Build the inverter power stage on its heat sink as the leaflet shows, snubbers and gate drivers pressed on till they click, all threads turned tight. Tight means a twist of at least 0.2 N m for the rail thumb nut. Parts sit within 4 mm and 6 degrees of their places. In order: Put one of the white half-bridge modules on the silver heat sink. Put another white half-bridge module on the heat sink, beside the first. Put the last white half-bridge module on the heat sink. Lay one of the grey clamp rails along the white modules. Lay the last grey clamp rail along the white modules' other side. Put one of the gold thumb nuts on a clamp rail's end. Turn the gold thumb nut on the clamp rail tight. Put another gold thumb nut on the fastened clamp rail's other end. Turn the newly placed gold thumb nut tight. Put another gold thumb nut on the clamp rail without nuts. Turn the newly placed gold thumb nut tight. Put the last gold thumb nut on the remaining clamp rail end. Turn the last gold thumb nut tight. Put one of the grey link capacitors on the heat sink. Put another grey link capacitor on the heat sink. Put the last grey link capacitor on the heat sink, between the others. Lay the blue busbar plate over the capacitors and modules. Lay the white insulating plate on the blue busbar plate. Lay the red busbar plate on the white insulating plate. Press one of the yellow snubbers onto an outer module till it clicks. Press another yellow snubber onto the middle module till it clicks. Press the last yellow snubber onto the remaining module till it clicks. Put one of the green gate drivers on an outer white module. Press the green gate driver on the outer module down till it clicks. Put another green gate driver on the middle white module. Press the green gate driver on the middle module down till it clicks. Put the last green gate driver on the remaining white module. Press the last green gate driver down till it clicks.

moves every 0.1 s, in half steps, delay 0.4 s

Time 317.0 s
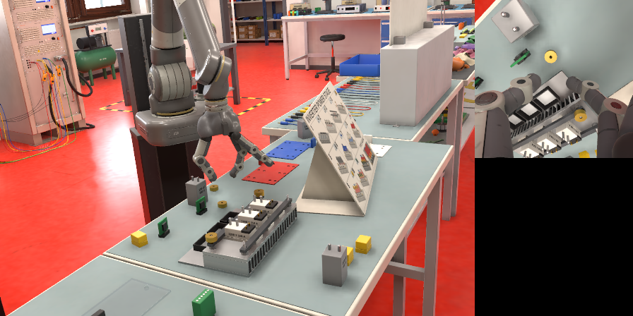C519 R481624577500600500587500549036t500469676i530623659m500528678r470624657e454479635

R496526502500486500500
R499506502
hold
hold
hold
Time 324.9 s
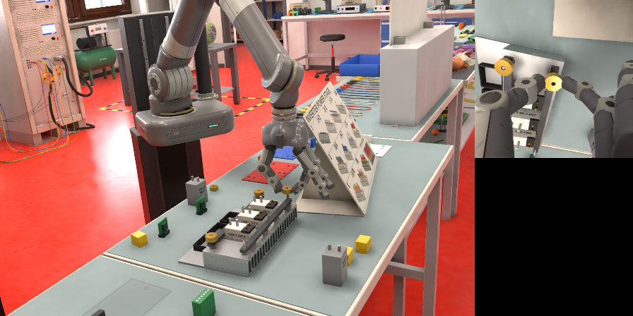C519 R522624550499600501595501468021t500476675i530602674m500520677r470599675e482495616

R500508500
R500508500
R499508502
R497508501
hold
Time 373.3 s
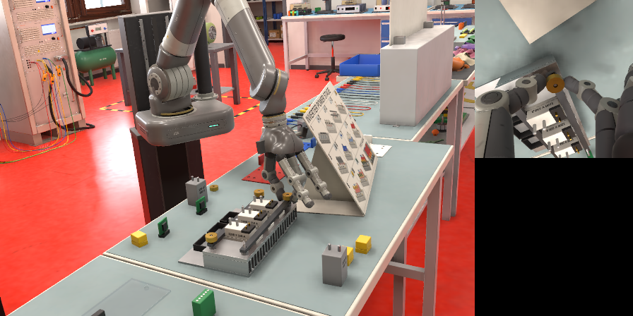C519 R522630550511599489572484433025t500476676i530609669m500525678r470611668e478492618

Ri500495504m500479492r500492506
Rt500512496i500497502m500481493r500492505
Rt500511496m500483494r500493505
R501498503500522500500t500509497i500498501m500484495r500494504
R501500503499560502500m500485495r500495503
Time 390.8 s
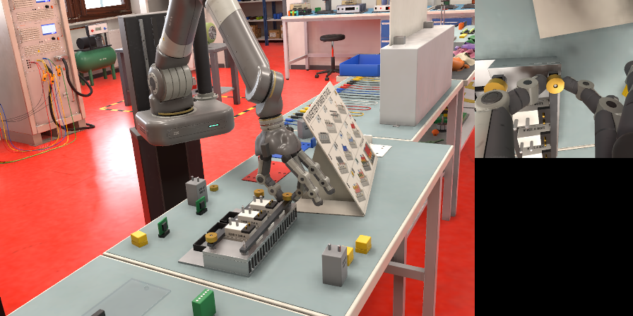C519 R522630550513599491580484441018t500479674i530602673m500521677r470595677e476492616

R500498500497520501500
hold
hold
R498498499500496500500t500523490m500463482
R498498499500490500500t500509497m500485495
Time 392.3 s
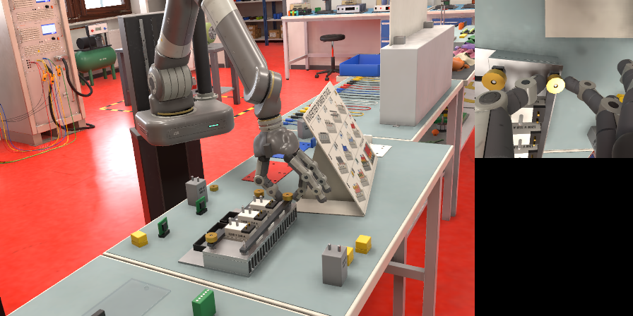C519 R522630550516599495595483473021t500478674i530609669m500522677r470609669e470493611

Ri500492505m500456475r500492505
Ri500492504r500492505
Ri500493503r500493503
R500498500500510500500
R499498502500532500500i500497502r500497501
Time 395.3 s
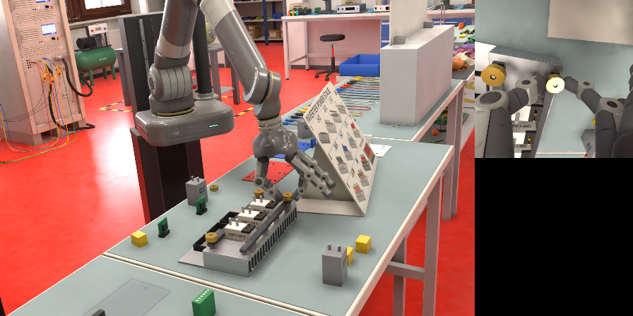C519 R522630550515599495595484474019t500478674i530614665m500521677r470614665e470493611

Ri500492505r500492505
R500500500500510500500i500493504r500494503
R501500503500532500500
R501498503500546500500
R501500503500552500500r500497501
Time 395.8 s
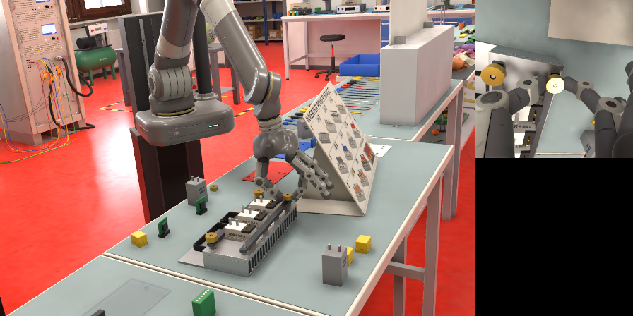C519 R522630550516599496595484474018t500479674i530602673m500521677r470602673e470493611

R502500501498552499500
R502498501498552499500
R502498501500552500500
R502500501499552502500
R500498500497542501500
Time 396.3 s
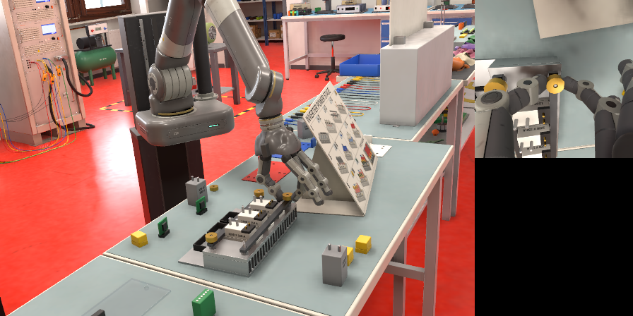C519 R522630550513599491582484446018t500480674i530597676m500521677r470596676e474492615

R500498500498520499500
R500500500500504500500
hold
hold
R498498499500498500500t500516494m500473489
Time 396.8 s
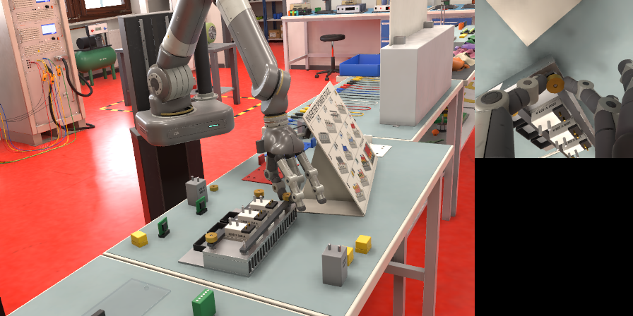C519 R522630550507599485547483413018t500480674i530597676m500521677r470595676e482492621

R498498499500490500500t500501499m500497499
R498500499500458500500t500499500m500501500
R497500498500428500500t500501500m500499500
R497500498501414498500t500500499m500500499
R498500499501410498500
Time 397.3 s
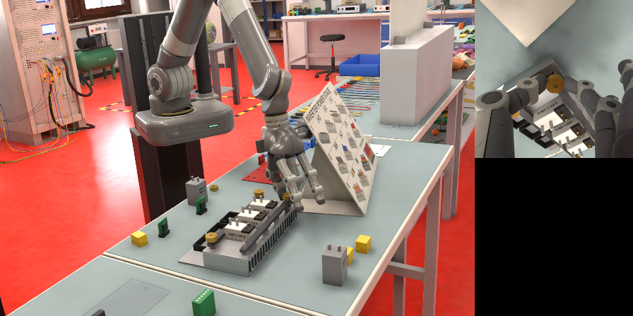C519 R522630550507599486548484414019t500479674i530597676m500521677r470595676e482492621

R499500497501428498500t500506499i500525483m500485495r500527483
R501500498501466498500t500518494i500519488m500467486r500522488
R500500500t500528487i500507496m500453474r500508495
R499500502500500500500t500528486i500492505m500456475r500493505
Rt500528486i500492505
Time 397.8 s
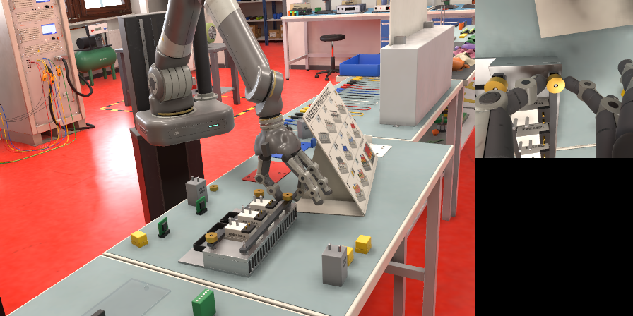C519 R522630550515599494593484466024t500477674i530598675m500524677r470596676e470493611

Rt500528487i500492505r500492505
Ri500492505m500456475r500493504
Ri500492505
Ri500494503r500495503
R500500500500510500500
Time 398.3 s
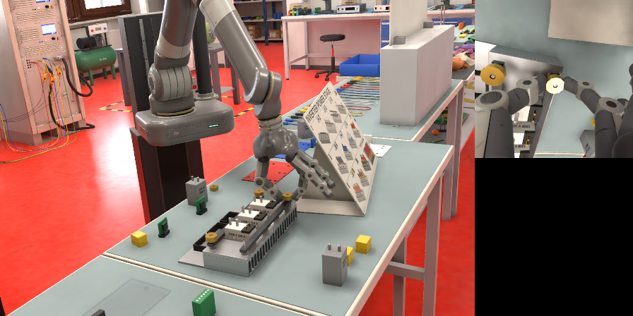C519 R522630550515599496595484474018t500479673i530607670m500521677r470608670e470493611

R499500502500532500500
R501498503500546500500i500497501
R501498503500552500500
R501500503498552499500
R501498503498552499500
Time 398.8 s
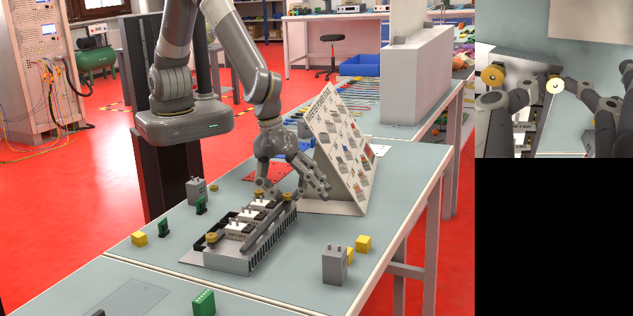C519 R522630550515599495593484467018t500479673i530597675m500521677r470600675e471493612

R500498500500552500500
R500500500499552502500
R500498500499542502500
R500498500500520500500
hold
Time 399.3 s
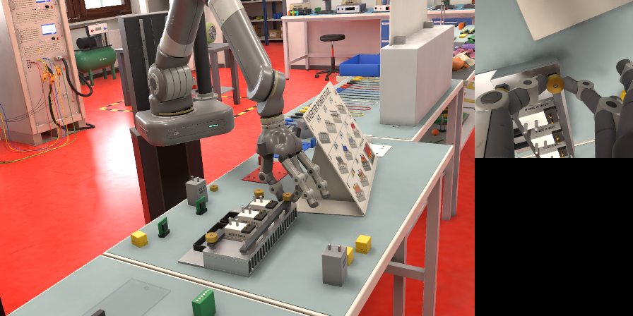C519 R522630550511599488566484427018t500480673i530595676m500521677r470599675e478492618

R500498500498500499500
hold
hold
R498500499500498500500t500516494m500473489
R498500499500490500500t500501500m500497500e500500500
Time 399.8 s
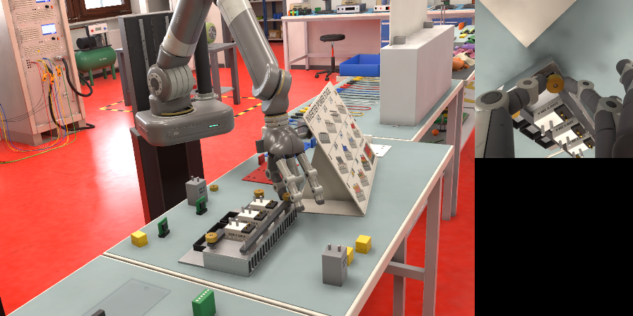C519 R522630550507599486546484413018t500479674i530595676m500521677r470599675e482492621

R498500499500458500500t500499500m500501500
R498500499500426500500t500501499m500499499
R497500498500414500500t500500499m500499499
R497500498501412498500
R499500497501428498500t500506499i500527483m500486496r500523484
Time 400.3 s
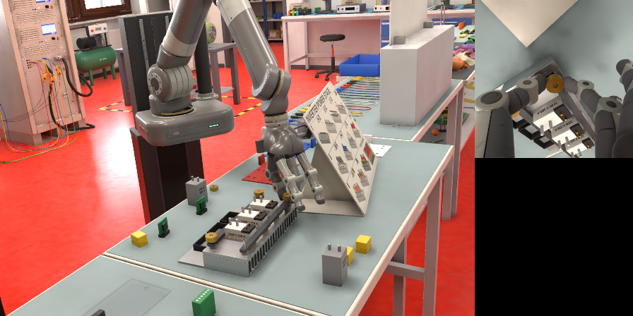C519 R522630550508599486553484417021t500478674i530595676m500522678r470599675e480492620

R499500497501464498500t500518494i500522487m500468486r500517489
Rt500529487i500508495m500454474r500505496
Ri500492505m500456475r500492505
R499500502t500529487i500492505m500456475
Ri500492505r500492505
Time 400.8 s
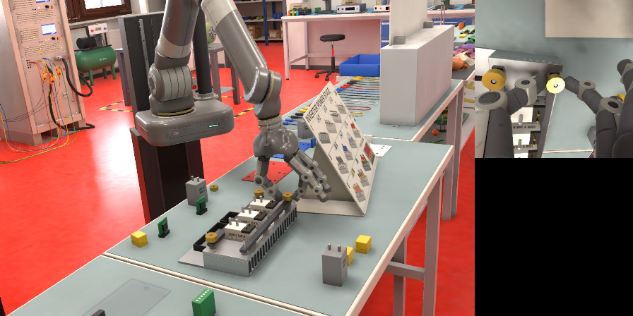C519 R522630550516599495595483473021t500477674i530609669m500522677r470611668e470493611

Rt500528487i500492505r500492505
R500500500500500500500i500492504r500492505
Ri500492504r500493503
R502500501500510500500
R501500503500532500500
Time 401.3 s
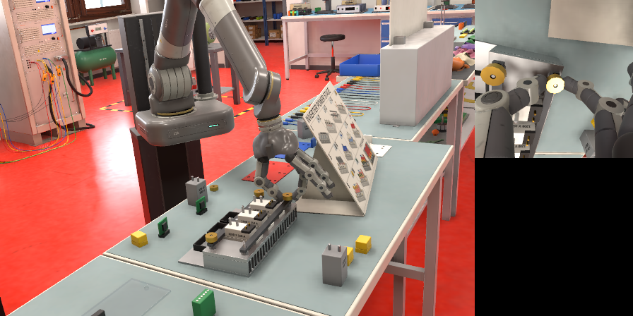C519 R522630550516599496595484474018t500479674i530605671m500521677r470605671e470493611

R501500503500548500500i500498501r500498501
R501500503500552500500
R501500503498552499500
R502500501498552499500
R502500501500552500500
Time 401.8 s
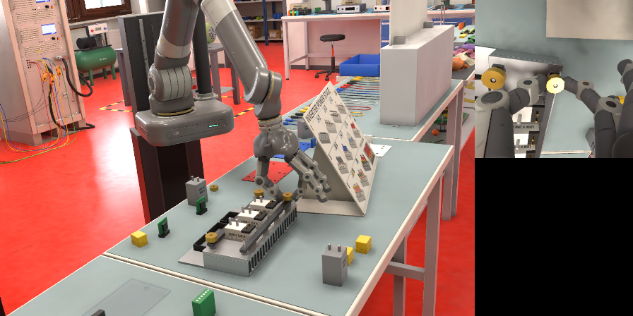C519 R522630550515599493590484459018t500480674i530596676m500521677r470596675e473492613

R502500501499552502500
R500500500499540502500
R500500500498520499500
hold
hold
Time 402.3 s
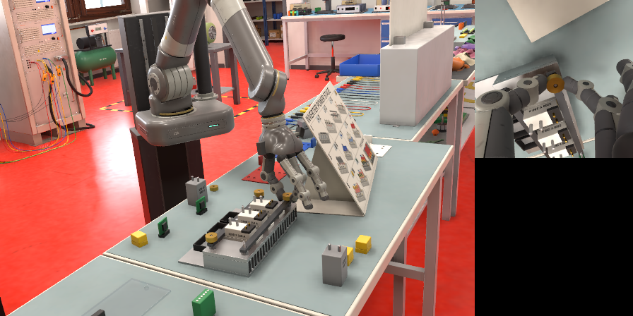C519 R522630550509599487558484420018t500480674i530595676m500521677r470595676e480492620

R500500500500498500500t500522490m500463481
R498500499500490500500t500509497m500485495
R498500499500458500500t500499500m500501500
R498500499500426500500m500499500
R497500498500412500500t500499500m500500499
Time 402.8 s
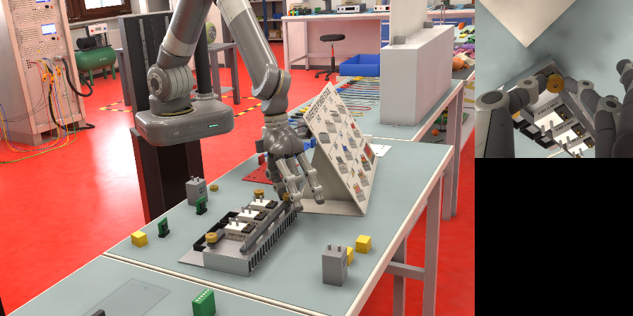C519 R522630550508599485546483413018t500480674i530595676m500521677r470595676e482492621

R499500497501412498500
R499500497501430498500t500506498i500527483m500485495r500528483
R499500497500464500500t500518493i500521488m500467486r500522487
Rt500529487i500508495m500454475r500507495
Ri500492505r500493504
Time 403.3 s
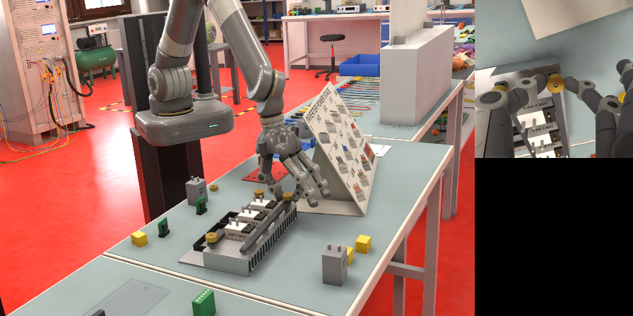C519 R522630550514599491586484452023t500477674i530595676m500524678r470595676e471492613

Rt500529486r500492505
Ri500492505r500492505
Ri500492505r500492505
Ri500492504r500492504
Ri500493503r500492504
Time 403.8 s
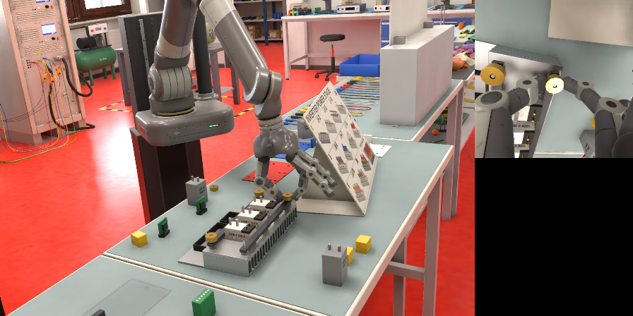C519 R522630550515599495595484474019t500479674i530609669m500521677r470609668e470493611

R500500500501510498500
R499500502500532500500i500497501r500496502
R499500502500546500500
R501500503500552500500e530496527
R500500500498552499500
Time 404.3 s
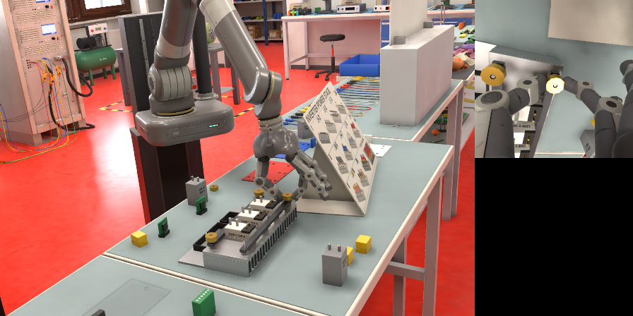C519 R522630550515599495595484473018t500479674i530597675m500521677r470597675e470493611

R500500500498552499500
R500500500500552500500
R500500500499552502500
R500498500499540502500
R500500500498520499500
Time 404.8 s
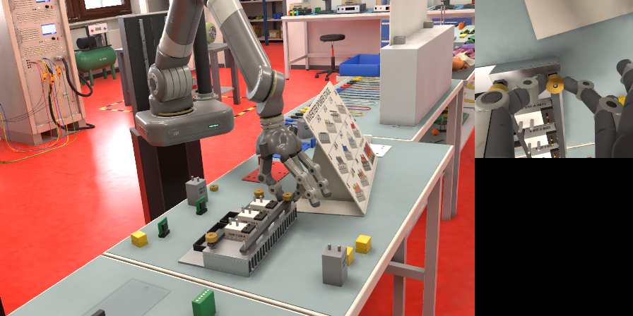C519 R522630550512599489573484434018t500479674i530595676m500521677r470595676e477492618

hold
hold
R498500499500496500500t500523490m500464482
R498500499500490500500t500509497m500485495
R498500499500460500500t500499500m500500501
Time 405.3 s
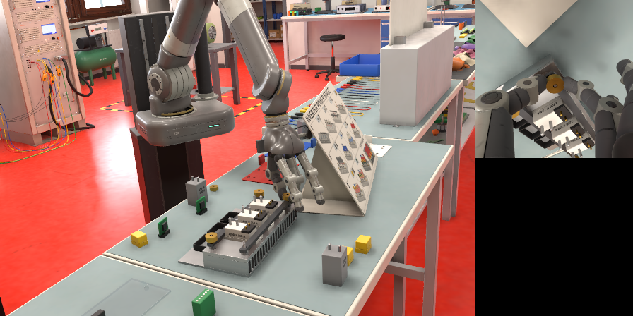C519 R522630550508599485546483413018t500479674i530595676m500521677r470595676e482492621

R497500498500426500500m500499500
R497500498500412500500m500500499
R498500499501410498500m500499499
R499500497501428498500t500506499i500527483m500484495r500527483
R499500497501464498500t500518493i500521488m500466485r500522488
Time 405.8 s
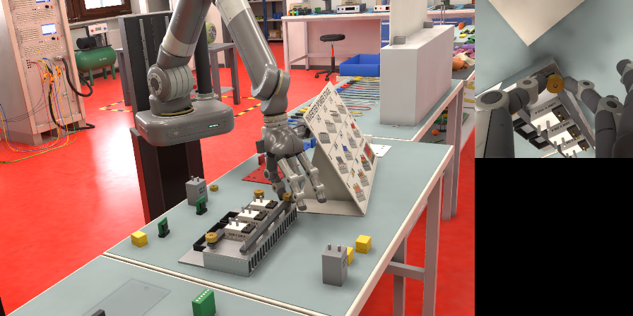C519 R522630550510599487564484425022t500478674i530595676m500523678r470595676e477492618

R500500500500490500500t500528487i500508496m500453474r500508495
Ri500493504r500493505
Rt500528487i500492505r500495504
Ri500492505r500501499
Ri500493504r500503498
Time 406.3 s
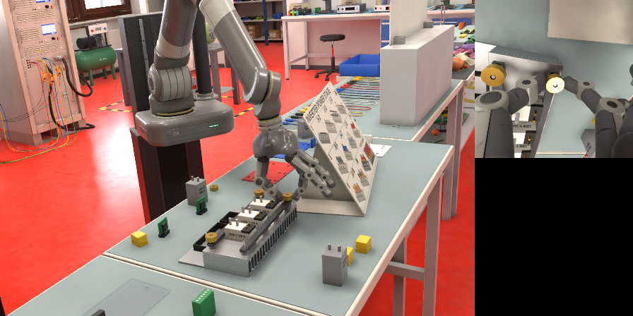C519 R522630550516599495595484474019t500478674i530615665m500521677r470616664e470493611

Ri500492504
Ri500492504
R499500502500510500500
R501500503500532500500
R501500503500548500500
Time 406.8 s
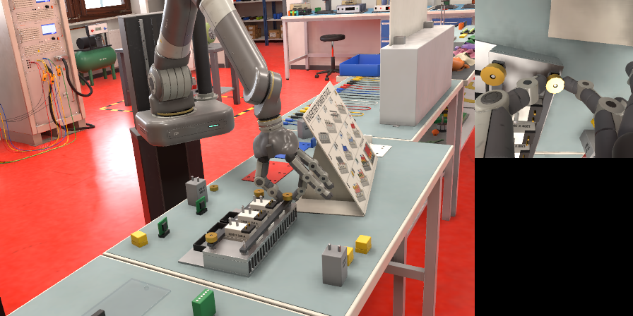C519 R522630550515599495595484474018t500479674i530602672m500521677r470606672e470493611

R501500503500552500500
R501500503500552500500
R501500503498552499500i500499501r500502499
R501500503498552499500
R500498500500552500500
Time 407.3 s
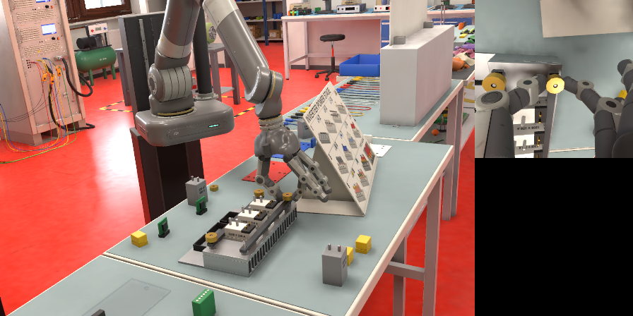C519 R522630550513599492585484450018t500479674i530596675m500521677r470606671e474492615

R500498500500542500500
R500500500497520501500
hold
R500498500500500500500
hold
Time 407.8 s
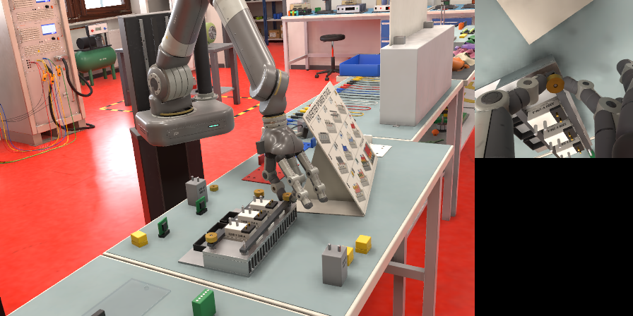C519 R522630550508599486551484415018t500479674i530595676m500521677r470608670e481492621

hold
R498500499500498500500t500516494m500473489
R498500499500490500500t500501499m500497499
R498500499500458500500t500499500m500501500
R498500499500426500500t500501500m500499500
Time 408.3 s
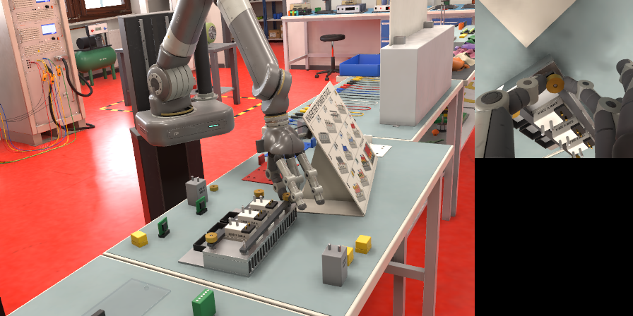C519 R522630550507599485547484413018t500479674i530595676m500521677r470608670e482492621

R497500498501414498500t500500499m500500499
R498500499501412498500t500500499e458504462
R499500497501428498500t500507498i500527483m500485495r500515488
R501500498501466498500t500518494i500521487m500467486r500512491
R500500500500492500500t500529487i500508495m500454474r500504497
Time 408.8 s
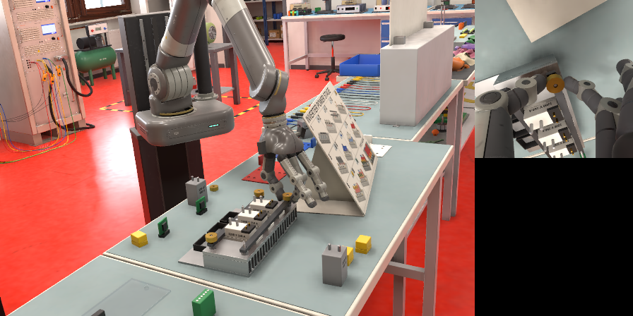C519 R522630550512599489577484438023t500477674i530595676m500524678r470608670e474492615

Ri500492505m500456476r500493505
Rt500528487
Ri500492505r500492506
Ri500492505m500456475r500492505
Ri500492504r500494504
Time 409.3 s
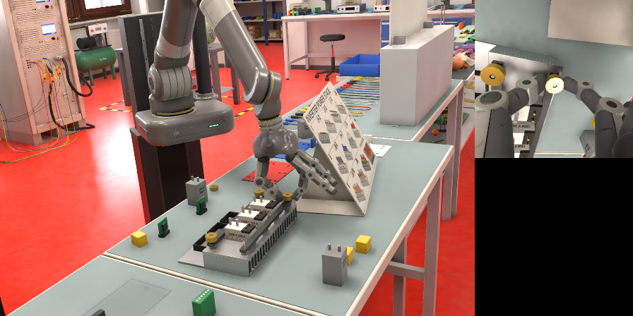C519 R522630550515599495595484474019t500479674i530612666m500521677r470617663e470493611

hold
R500500500501510498500i500496502r500497501
R499500502500532500500i500496501r500498501
R499500502498548499500i500497501r500498501
R501500503498552499500r500496502
